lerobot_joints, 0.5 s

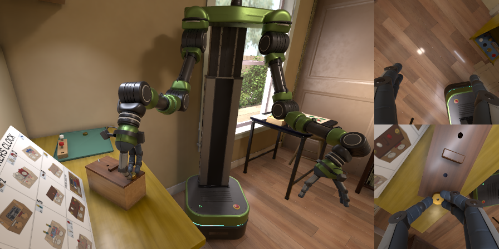R joints 20 36 75 8 -71 169, 701 -427 935, 0 0 -100, -99 14 0, 14, tips 0 -16 145, 12 15 147, -12 16 148. L joints 16 22 68 41 -100 58, 612 282 767, 22 -6 -97, -25 -97 0, 126, tips 0 75 145, 12 -74 147, -12 -74 147. Torso joints 615. Base. Camera 1159 -273 1258, -94 2 -34, 1 100 3
{"right_j1.pos": 19.6, "right_j2.pos": 35.6, "right_j3.pos": 75.0, "right_j4.pos": 7.7, "right_j5.pos": -71.2, "right_j6.pos": 168.6, "right_grip.pos": 11, "right_thumb_x.pos": 0.0, "right_thumb_y.pos": -15.8, "right_thumb_z.pos": 145.3, "right_index_x.pos": 11.5, "right_index_y.pos": 15.2, "right_index_z.pos": 146.6, "right_middle_x.pos": -11.5, "right_middle_y.pos": 16.2, "right_middle_z.pos": 147.5, "left_j1.pos": 16.0, "left_j2.pos": 22.0, "left_j3.pos": 67.7, "left_j4.pos": 40.9, "left_j5.pos": -99.7, "left_j6.pos": 58.2, "left_grip.pos": 100, "left_thumb_x.pos": 0.0, "left_thumb_y.pos": 75.2, "left_thumb_z.pos": 145.4, "left_index_x.pos": 11.5, "left_index_y.pos": -74.1, "left_index_z.pos": 146.5, "left_middle_x.pos": -11.5, "left_middle_y.pos": -74.1, "left_middle_z.pos": 146.5, "t1.pos": 615.4, "forward.pos": 0.0, "left.pos": 0.0, "turn_left.pos": 0.0}

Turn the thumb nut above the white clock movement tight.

{"right_j1.pos": 22.0, "right_j2.pos": 37.8, "right_j3.pos": 72.7, "right_j4.pos": 23.1, "right_j5.pos": -77.6, "right_j6.pos": 144.8, "right_grip.pos": 9, "right_thumb_x.pos": 0.0, "right_thumb_y.pos": -15.5, "right_thumb_z.pos": 145.3, "right_index_x.pos": 11.5, "right_index_y.pos": 14.3, "right_index_z.pos": 146.4, "right_middle_x.pos": -11.5, "right_middle_y.pos": 11.0, "right_middle_z.pos": 145.4, "left_j1.pos": 16.0, "left_j2.pos": 21.9, "left_j3.pos": 68.0, "left_j4.pos": 40.9, "left_j5.pos": -99.7, "left_j6.pos": 58.3, "left_grip.pos": 100, "left_thumb_x.pos": 0.0, "left_thumb_y.pos": 75.2, "left_thumb_z.pos": 145.4, "left_index_x.pos": 11.5, "left_index_y.pos": -74.1, "left_index_z.pos": 146.5, "left_middle_x.pos": -11.5, "left_middle_y.pos": -74.1, "left_middle_z.pos": 146.5, "t1.pos": 615.4, "forward.pos": 0.1, "left.pos": 0.1, "turn_left.pos": 0.0}
